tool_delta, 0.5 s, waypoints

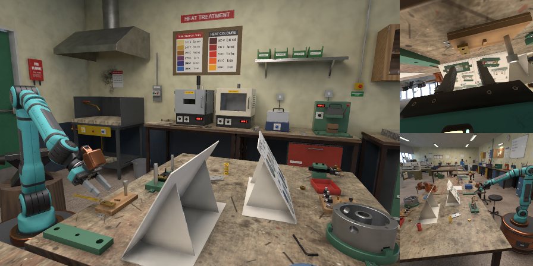R -362 364 814, 77 57 -28, 34 1 94, 48. Base. Camera 445, 0 17 99, 100 -2 0

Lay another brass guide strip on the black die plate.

R521501539500500501500 B500500500
